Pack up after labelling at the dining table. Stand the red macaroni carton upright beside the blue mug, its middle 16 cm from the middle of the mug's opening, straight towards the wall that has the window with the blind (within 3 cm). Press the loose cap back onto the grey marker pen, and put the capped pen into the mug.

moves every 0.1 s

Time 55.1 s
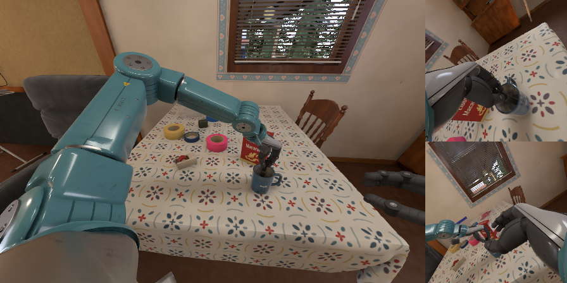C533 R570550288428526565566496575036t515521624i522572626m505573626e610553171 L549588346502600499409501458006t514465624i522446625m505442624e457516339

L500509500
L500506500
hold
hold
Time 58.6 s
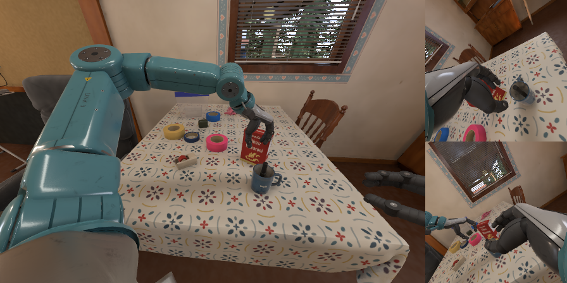C533 R570550288428526565566495575036t515521624i522572626m505573626e610553171 L536564347502600500409502458042t515482624i524425625m506425625e440512335

L485489501
L493495501
hold
L500500500
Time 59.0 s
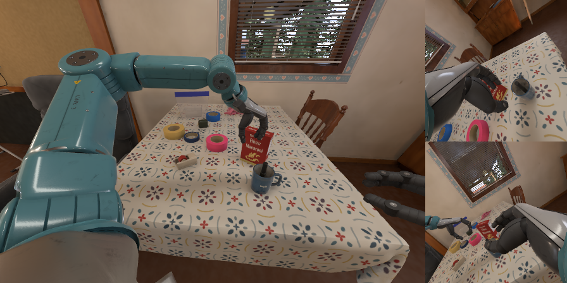C533 R570550288428526565566495575036t515521624i522572626m505573626e610553171 L532561348502600500409502458042t515482624i524425625m506425625e436514334

hold
hold
hold
hold
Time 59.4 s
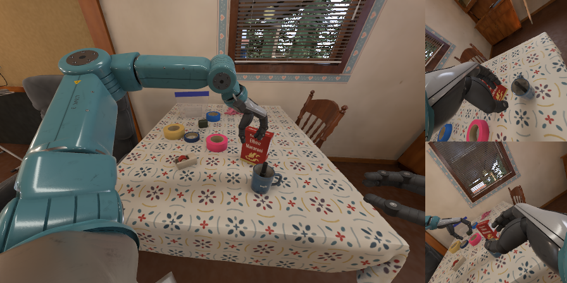C533 R570550288428526565566495575036t515521624i522572626m505573626e610553171 L532561348502600500409501458042t515482624i524425625m506425625e436513334

hold
hold
hold
hold
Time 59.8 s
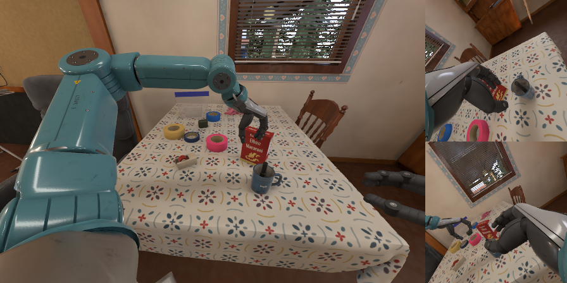C533 R570550288428526565566495575036t515521624i522572626m505573626e610553171 L532561348502600500409501458042t515482624i524425625m506425625e436513334

done
